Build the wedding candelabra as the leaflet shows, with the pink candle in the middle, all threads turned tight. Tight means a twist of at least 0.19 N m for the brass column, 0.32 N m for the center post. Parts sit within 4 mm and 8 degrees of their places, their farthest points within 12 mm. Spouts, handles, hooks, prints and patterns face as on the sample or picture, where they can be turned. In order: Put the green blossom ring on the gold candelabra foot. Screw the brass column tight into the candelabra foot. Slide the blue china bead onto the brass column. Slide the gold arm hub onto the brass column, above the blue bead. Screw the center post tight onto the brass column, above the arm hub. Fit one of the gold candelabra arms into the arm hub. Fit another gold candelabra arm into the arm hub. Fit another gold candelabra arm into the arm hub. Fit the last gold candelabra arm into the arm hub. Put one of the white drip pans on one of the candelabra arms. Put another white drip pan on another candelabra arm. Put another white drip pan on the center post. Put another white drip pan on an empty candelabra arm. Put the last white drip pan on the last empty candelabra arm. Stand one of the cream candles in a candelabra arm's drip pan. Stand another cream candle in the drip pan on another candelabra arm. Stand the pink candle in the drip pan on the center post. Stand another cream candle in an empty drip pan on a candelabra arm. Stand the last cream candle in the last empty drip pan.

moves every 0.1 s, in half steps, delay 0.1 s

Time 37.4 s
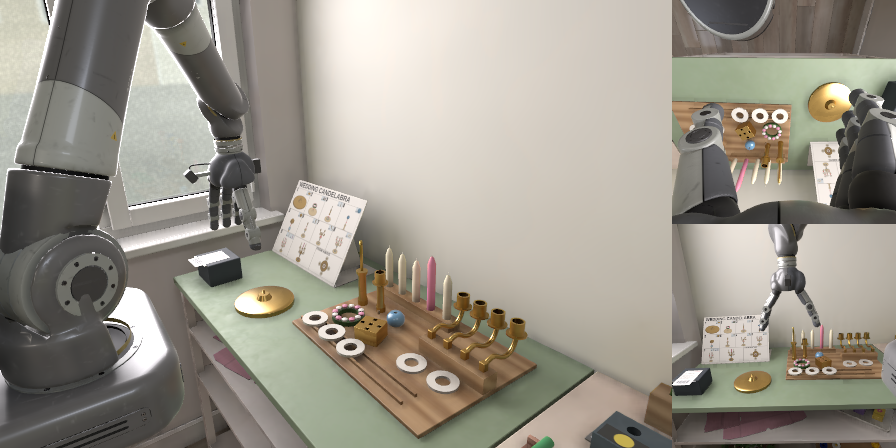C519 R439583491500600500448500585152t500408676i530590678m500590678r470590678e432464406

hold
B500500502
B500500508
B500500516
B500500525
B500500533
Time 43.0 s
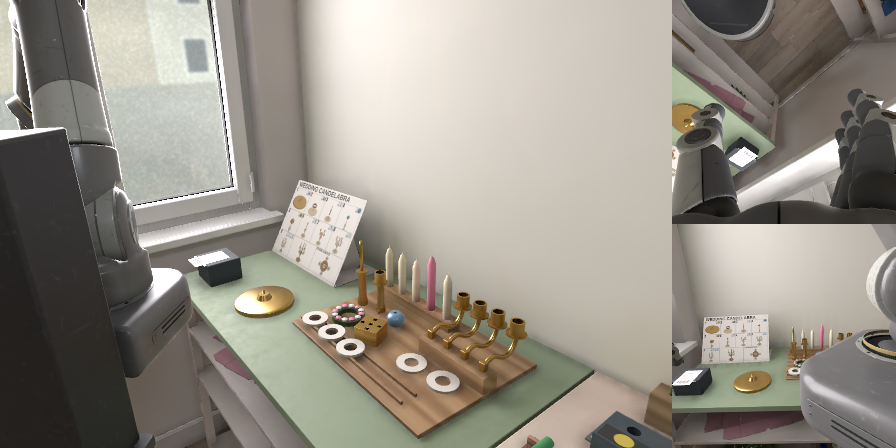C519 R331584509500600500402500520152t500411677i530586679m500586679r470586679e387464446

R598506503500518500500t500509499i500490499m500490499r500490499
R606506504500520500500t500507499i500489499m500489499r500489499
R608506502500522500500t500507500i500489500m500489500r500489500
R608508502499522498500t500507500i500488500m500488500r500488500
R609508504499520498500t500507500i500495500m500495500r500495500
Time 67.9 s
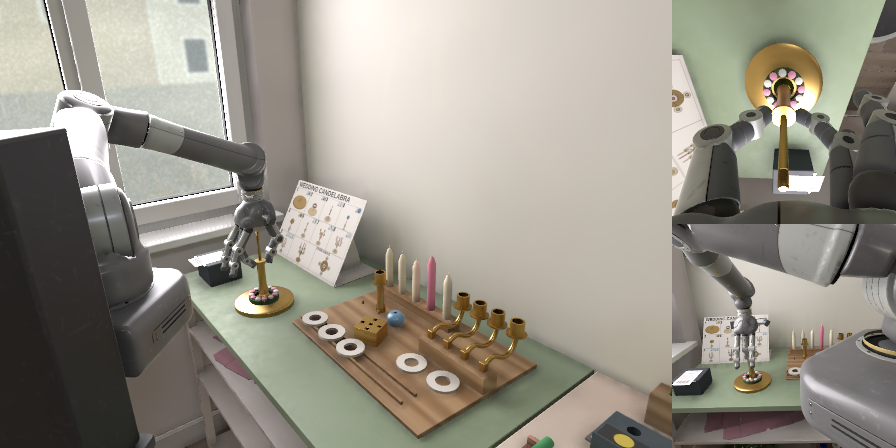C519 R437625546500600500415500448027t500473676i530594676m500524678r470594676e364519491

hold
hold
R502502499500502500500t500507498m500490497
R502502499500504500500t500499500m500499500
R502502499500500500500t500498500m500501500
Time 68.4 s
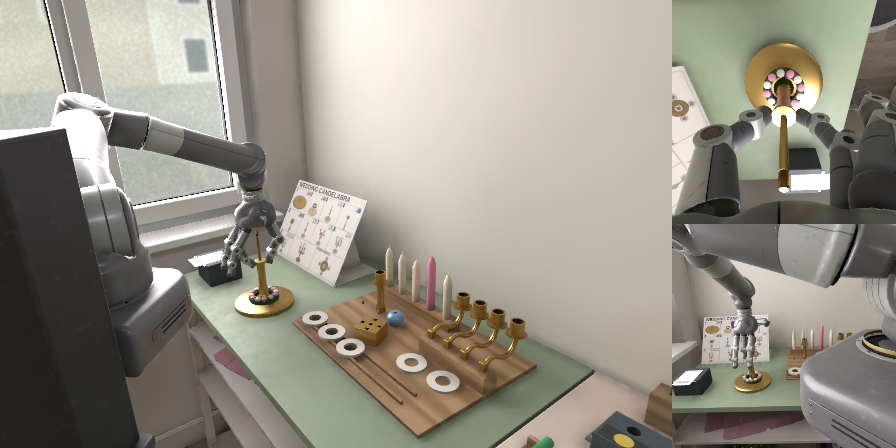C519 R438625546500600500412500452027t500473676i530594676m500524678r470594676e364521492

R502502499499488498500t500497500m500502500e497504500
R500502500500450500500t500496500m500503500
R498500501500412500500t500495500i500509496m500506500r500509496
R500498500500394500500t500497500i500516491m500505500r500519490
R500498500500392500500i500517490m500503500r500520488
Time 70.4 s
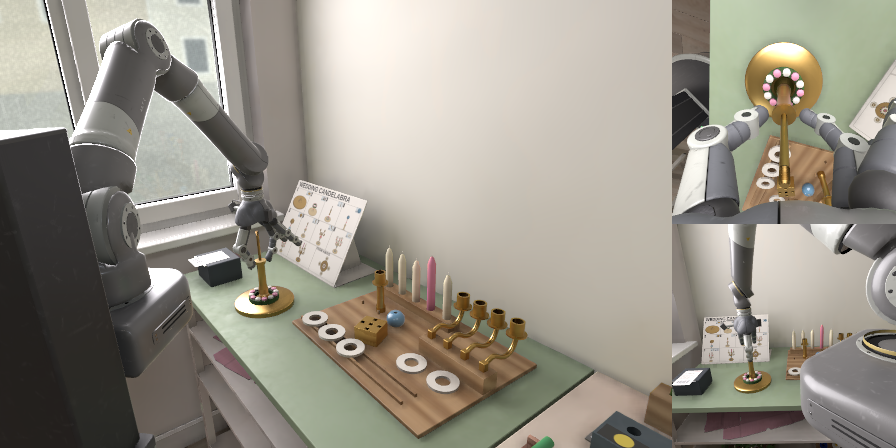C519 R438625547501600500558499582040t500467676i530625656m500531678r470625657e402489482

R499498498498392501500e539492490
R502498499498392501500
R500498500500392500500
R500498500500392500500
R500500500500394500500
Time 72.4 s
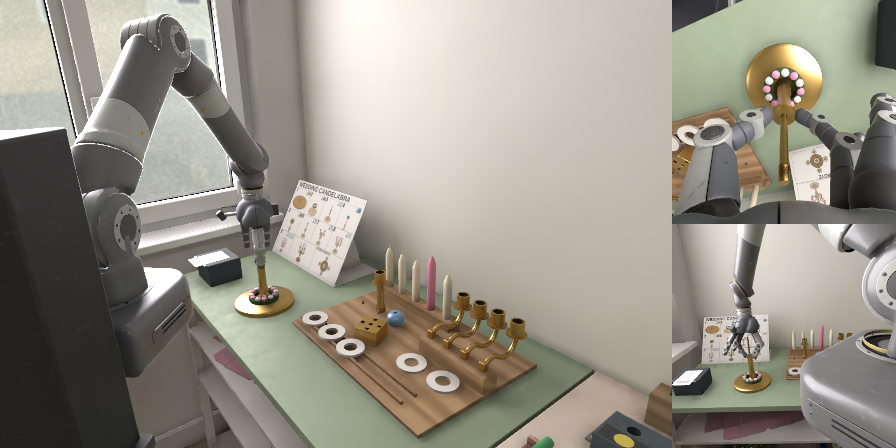C519 R438624546500600500487500599027t500474675i530610668m500524678r470609670e413487480

R502500499499608498500i500494504r500498501
R502500499499608498500i500494504r500495503
R502500499502606499500i500496502m500481494r500494503
R500500497502606499500i500499500
R500500497500608500500i500500499r500496502
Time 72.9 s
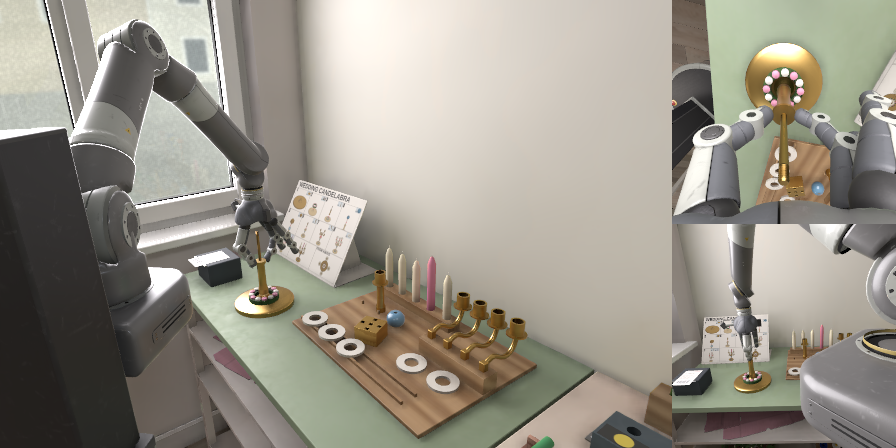C519 R438624547500600500579500562027t500474675i530601674m500524678r470603673e401489483

R502500499500608500500i500498501r500495502
R500500497500608500500t500512496i500496502r500495502
R500500497500608500500e449528512
R500500497500608500500i500497501r500497501
R500500497500606500500
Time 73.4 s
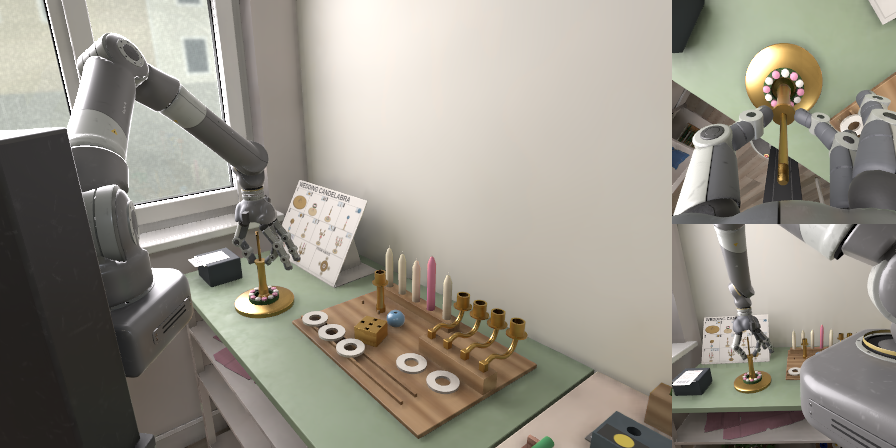C519 R438624547500600500593500463027t500474676i530598675m500524678r470596675e388495486

R500500497500608500500i500497501
R500500497500608500500
R500500500500606500500
R500500500498606501500
R500500500500608500500
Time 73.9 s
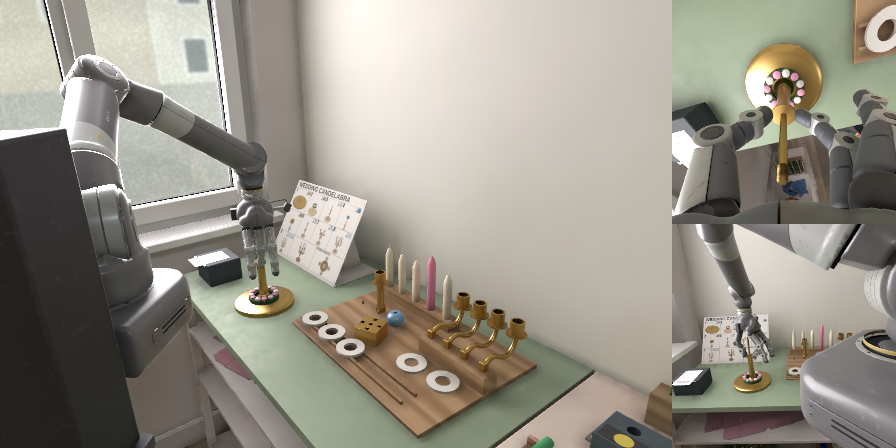C519 R438624546500600501516501401027t500473676i530595676m500523678r470595676e376504488

R500500500499608498500
R502500499500608500500
R502500499500608500500
R502500499500600500500
R502500499500562500500e478536505
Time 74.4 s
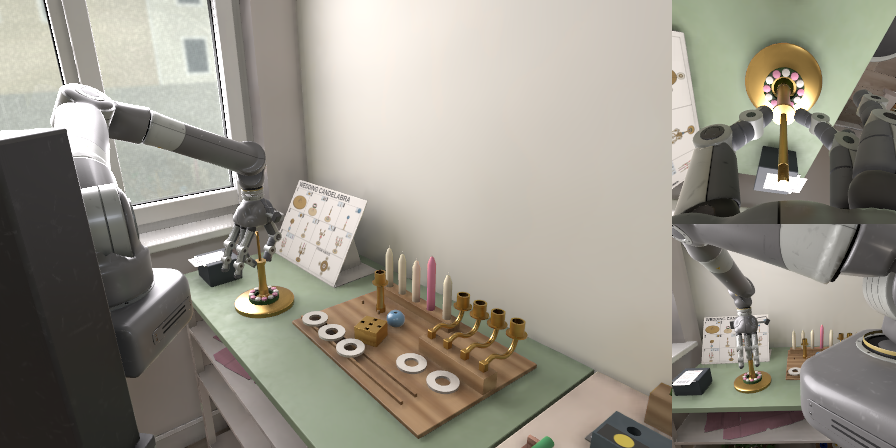C519 R438624546500600500423500436027t500474676i530595676m500523678r470595676e366516491

hold
hold
hold
R502500499500502500500t500506498m500491497
R502500499500504500500t500501500m500499500
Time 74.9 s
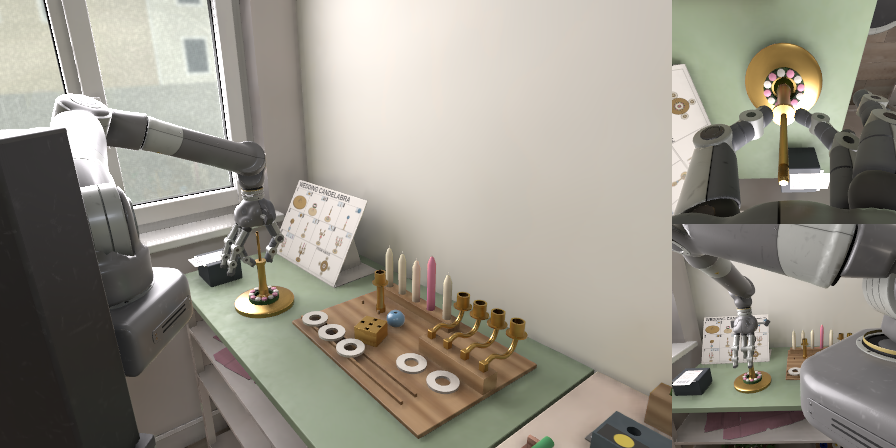C519 R437624546500600500413500451027t500474676i530595676m500524678r470595676e363521491

Rt500498500m500501500
R500500500500490500500t500497500m500502500
R500500500500450500500t500496500m500503500
R500500500500410500500t500495500i500509496m500505500r500509496
R500500500500394500500i500519490r500519490
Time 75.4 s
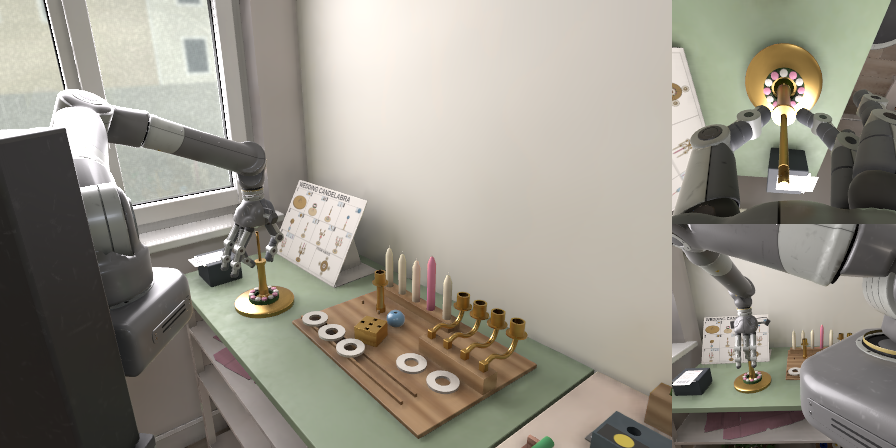C519 R438624546500600500428500431034t500470676i530595676m500527678r470595676e364519491

R500500500500392500500t500498500i500522486r500520488
R498498501500390500500i500518487r500516489
R500498500500390500500i500512491r500512491
R500498500500392500500i500507494r500509493
R500500500500394500500
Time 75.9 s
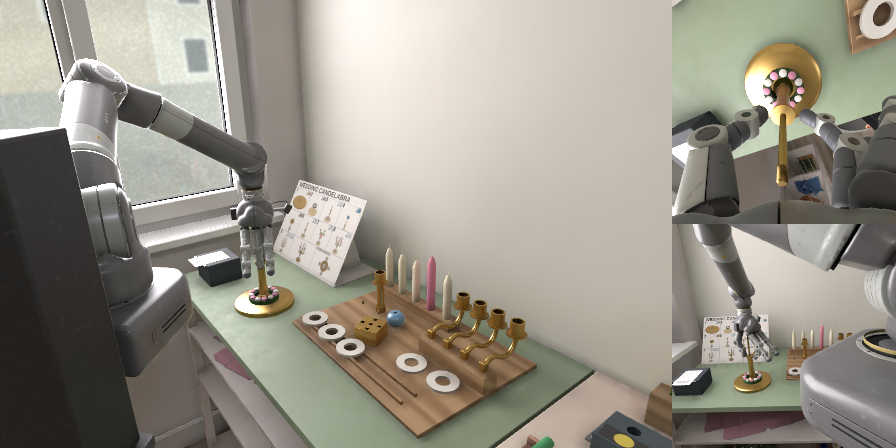C519 R438624546500600500524500403040t500467676i530622659m500531678r470621660e375506489

R500500500500394500500i500502498r500502498
R500498500500392500500
R500498500500392500500
R500500500500392500500
R500500500500392500500
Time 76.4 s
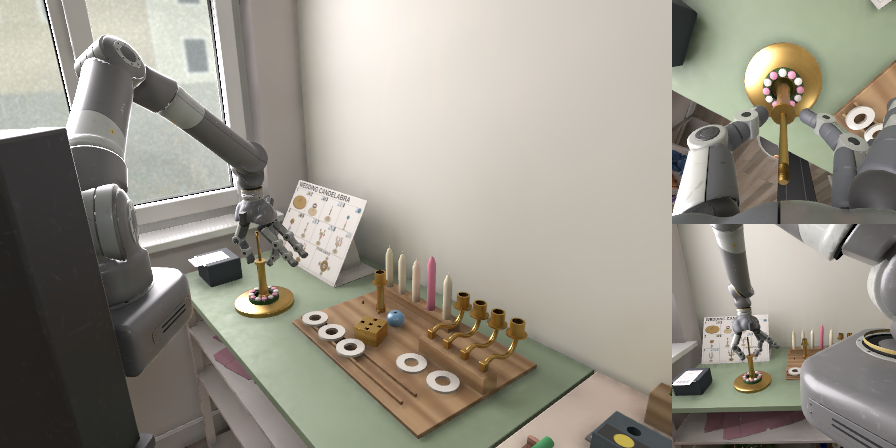C519 R438624546501600500596500471040t500467676i530624657m500531678r470624657e387495486

R500498500498392501500e542480490
R500498500498394501500
R500500500500392500500
R502500499501392502500
R500500497498394501500
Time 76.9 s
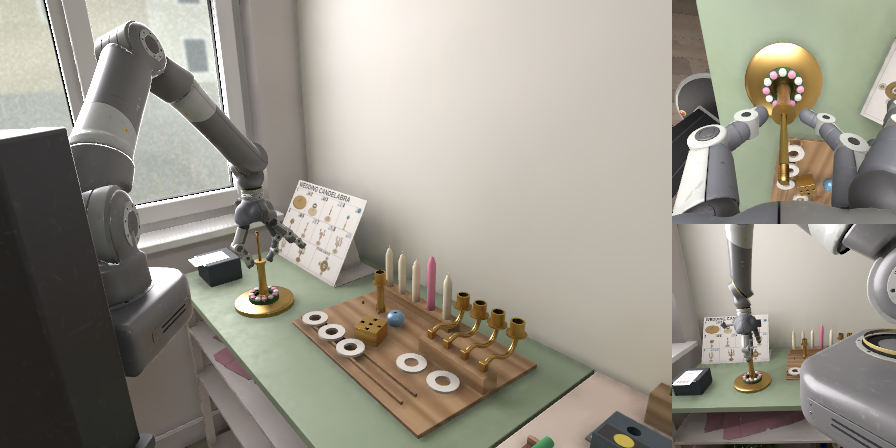C519 R438624547500600500573500569040t500467676i530624657m500531678r470624657e399490483

R500500500500394500500
R498500501500392500500
R500498500500392500500
R502498499500394500500
R502500499498394501500e535498491
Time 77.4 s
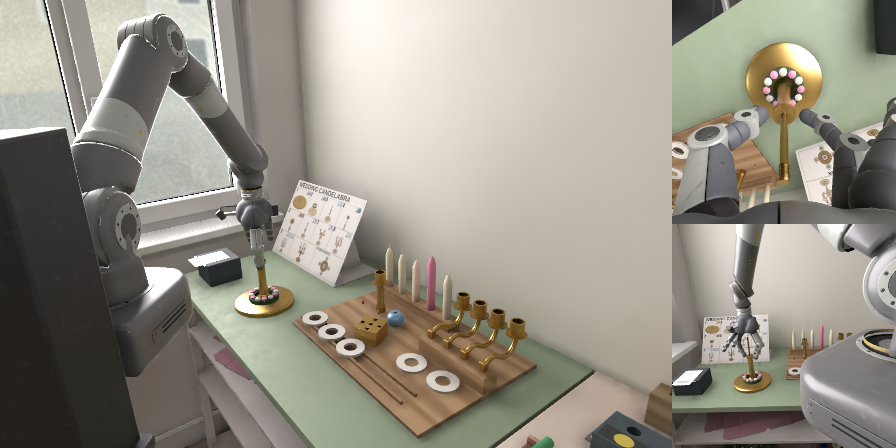C519 R438624547500600500478500597040t500467676i530624657m500531678r470624657e412486480

R500502500498392501500
R498502501500392500500
R500500500500394500500
R500498500500392500500
R500500500500392500500t500504500m500495500
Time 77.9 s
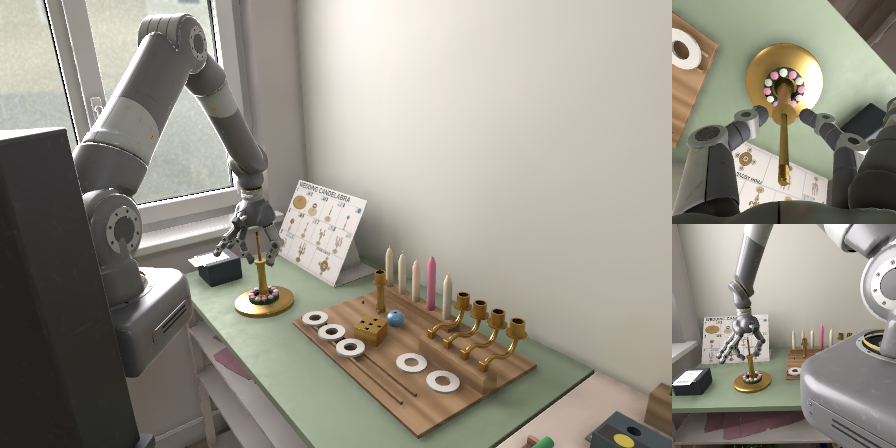C519 R438624546500600500405500530040t500467676i530624657m500531678r470624657e422486478

R500500500500392500500t500505500m500494500
R500500500500400500500t500505500m500494500
R500500500500442500500t500505500m500494500
R500500500500494500500t500505500m500499499
R500500500500548500500t500502499m500495498
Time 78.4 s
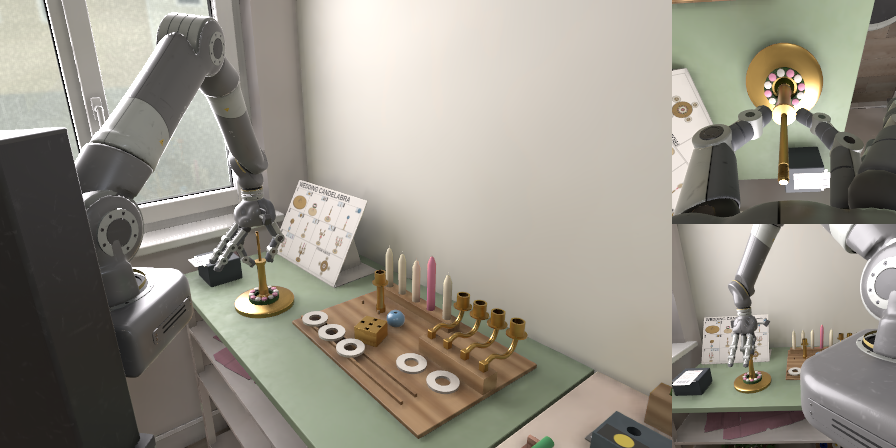C519 R438624546500600500411500454030t500473676i530624657m500525679r470624657e431487475

R500500500500590500500t500506498i500495504m500487496r500495504
R499500498500606500500t500510496i500493506m500480493r500493506
R500500500500608500500t500512496i500492506m500479493r500492506e458496510
R502500499500608500500i500492506r500492506
R502500499500608500500i500492506r500492506
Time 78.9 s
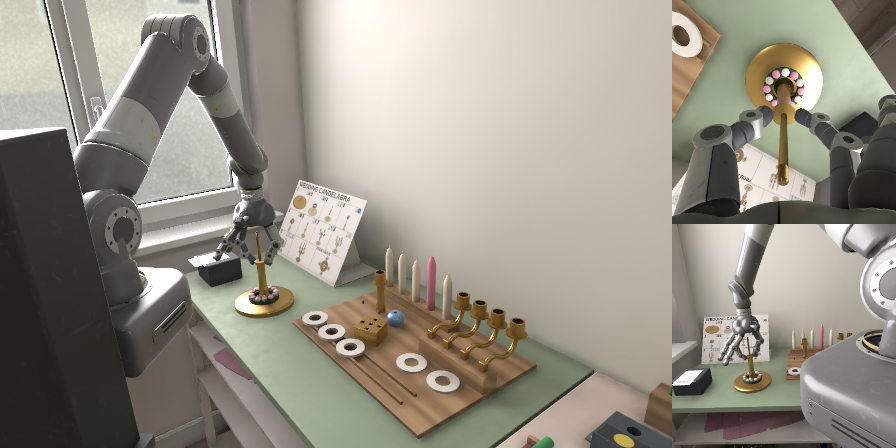C519 R438624547500600500408500539027t500474675i530617663m500524678r470617663e424486477

R502500499500608500500i500492505r500492505
R502500499500608500500i500492505r500492505
R502500499500608500500i500492505r500492505
R502500499500608500500i500492505r500492505e454504511
R502500499500606500500i500492504r500492505
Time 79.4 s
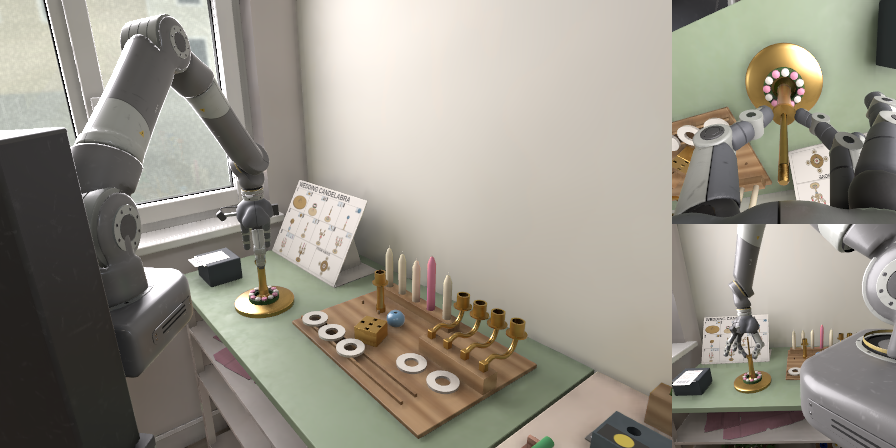C519 R438625547500600500487500599027t500474675i530605671m500524678r470605671e413487480

R500500497500606500500i500492504r500492504
R500500497500608500500
R502500499500608500500
R500500497499608498500
R500500497499608498500
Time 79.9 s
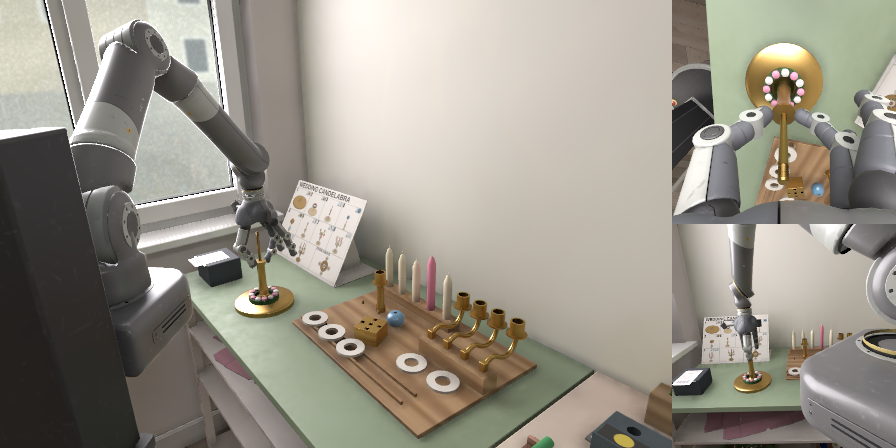C519 R438625547500600500579500562027t500474675i530596676m500524678r470596676e402489483

R502500499500608500500
R500500497500608500500e449524512
R500500497500608500500
R499500498499606498500
R499500498499606498500
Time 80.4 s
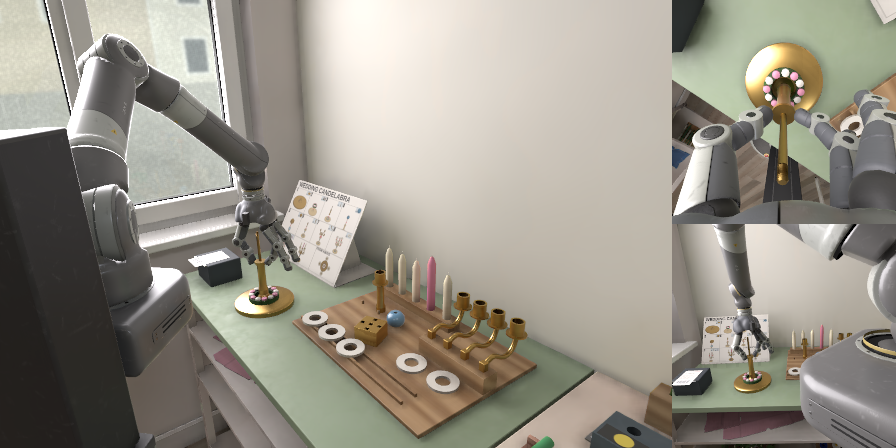C519 R438625546499600500593501463027t500473676i530596676m500523678r470596676e388495486

R500500500500608500500
R502500499500608500500
R502500499499608498500
R500500500499606498500
R500500500502606499500
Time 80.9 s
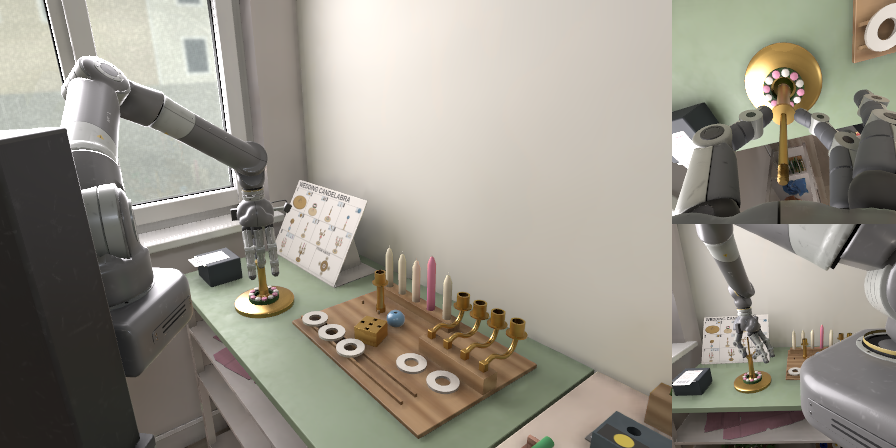C519 R438625546500600500515500401027t500473676i530596676m500523678r470596676e376504489

R502500499502608499500
R502500499500608500500
R502502499498608501500
R502500499500600500500e467554507
R502500499499562498500
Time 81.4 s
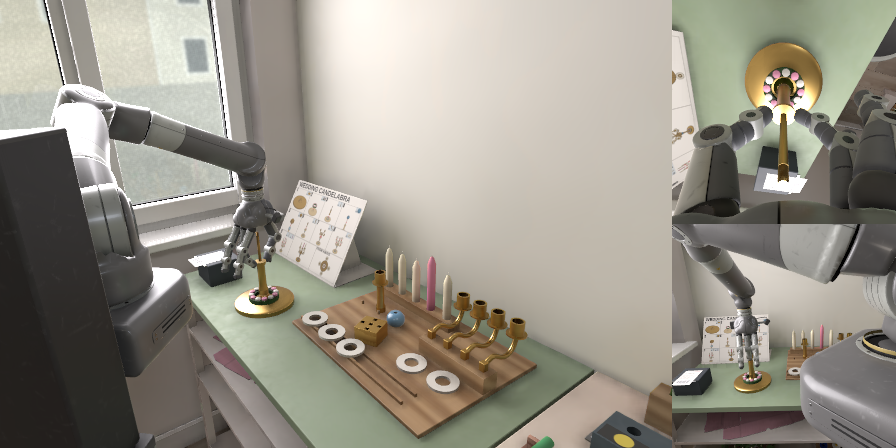C519 R437625547500600500423500436027t500473676i530596676m500523678r470596676e366517491

hold
hold
hold
R502500499500502500500t500506498m500490497
R502500499500504500500t500501500m500499500
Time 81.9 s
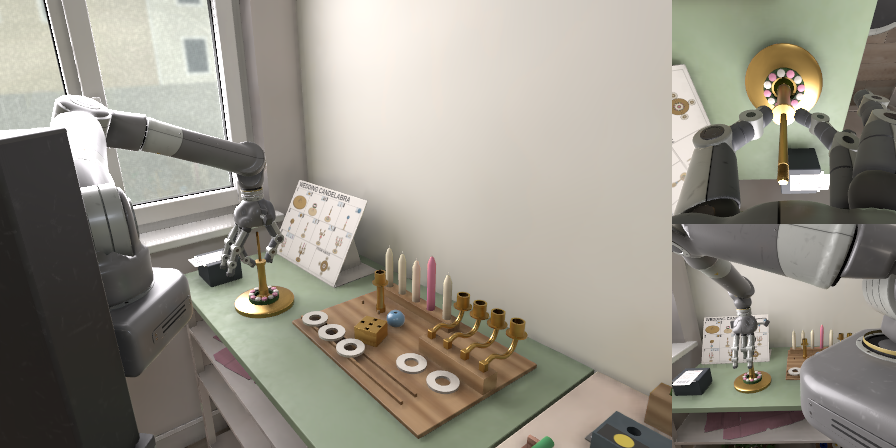C519 R437625547500600500413500451027t500473676i530596676m500524678r470596676e363522491

Rt500498500m500501500
R502500499500488500500t500497500m500502500
R502502499500450500500t500496500m500503500
R500500500500412500500t500495500i500508496m500506500r500508496
R500498500500394500500t500497500i500517491m500505499r500517491
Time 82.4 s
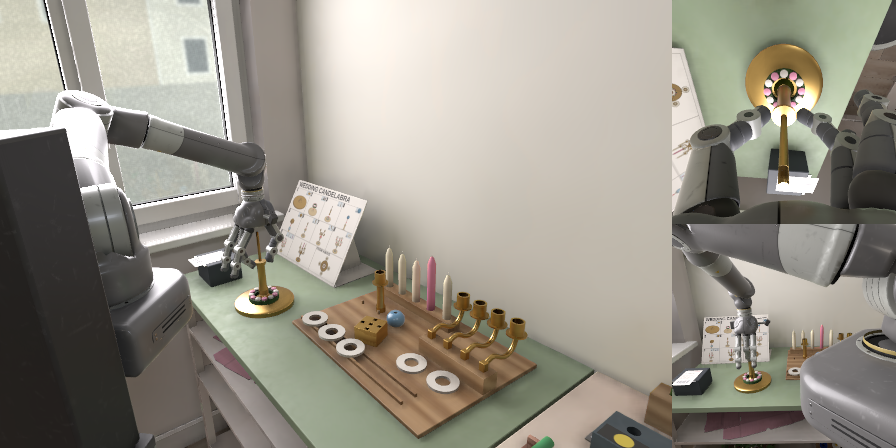C519 R438625546500600500428500431034t500470676i530596676m500527679r470596676e364519491

R500498500500392500500t500498500i500517490m500503499r500519489
R500500500498392501500i500516489r500515489
R500500500498392501500i500513490r500510492
R498500501500392500500i500510492r500509492
R498498501501392502500
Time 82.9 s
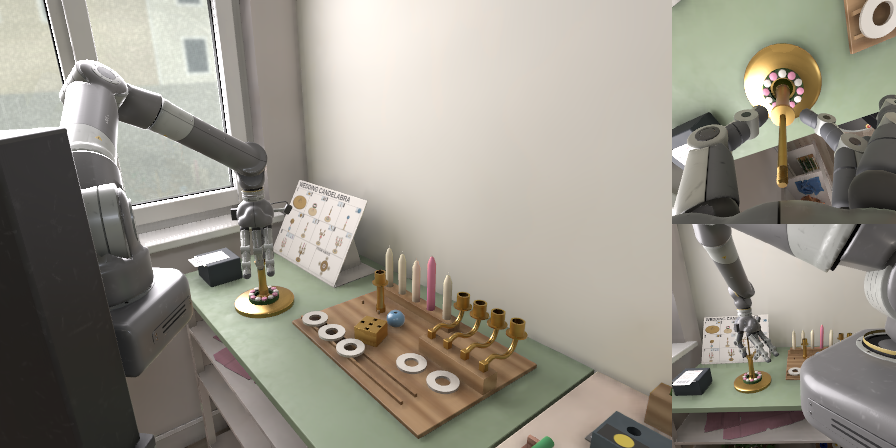C519 R438625546500600500523500403041t500467676i530620661m500531678r470619661e375506489

R500498500501392502500r500504497
R502498499500392500500i500502499
R500500500500392500500
R498500501500392500500
R500500500500392500500e539478490
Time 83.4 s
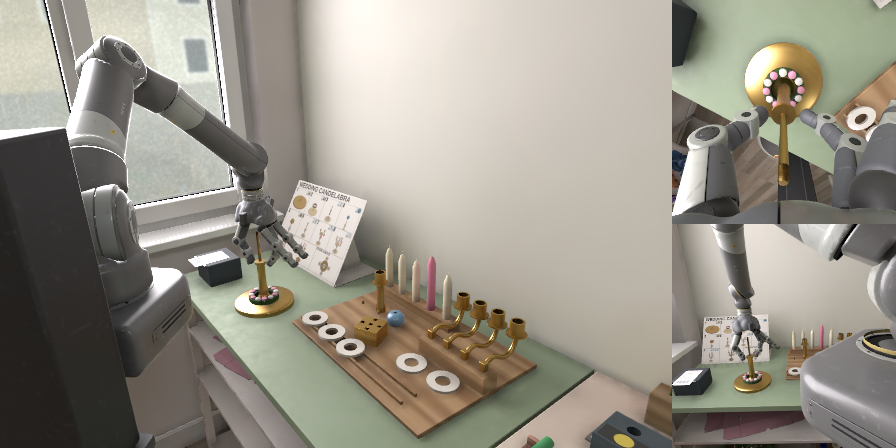C519 R438625546500600500596500471041t500467676i530624657m500531678r470625657e387496486

R502498499500392500500
R499498498500394500500
R500500500500394500500
R500500500498392501500
R500500500498392501500
